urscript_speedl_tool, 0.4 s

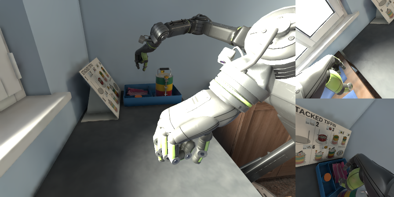R -39 180 823, -5 99 11, -73 -11 68, 15, tips 15 26 124, 15 68 126, 6 44 74, -10 40 66, -21 39 60. L 57 211 205, 1 100 -1, 100 -1 -8, 31, tips 15 -15 125, 15 -79 126, 6 -44 74, -10 -41 66, -21 -39 60. Base. Camera 420, 0 41 91, 100 1 0

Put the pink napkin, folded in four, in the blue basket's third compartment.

speedl(in_tool([0.106, -0.149, -0.050, 0.18, 0.12, -0.65]), a=5) # right
rq_move(215) # right
set_thumb([0.000, 0.000, 0.000]) # right
set_index([0.000, 0.000, 0.000]) # right
set_middle([0.000, 0.000, 0.000]) # right
set_ring([0.000, 0.000, 0.000]) # right
set_little([0.000, 0.000, 0.000]) # right
speedl(in_tool([-0.001, 0.000, 0.000, 0.00, 0.00, 0.00]), a=5) # left
rq_move(172) # left
set_thumb([0.000, 0.000, 0.000]) # left
set_index([0.000, 0.000, 0.000]) # left
set_middle([0.000, 0.000, 0.000]) # left
set_ring([0.000, 0.000, 0.000]) # left
set_little([0.000, 0.000, 0.000]) # left
set_base([0.000, 0.000, 0.000])
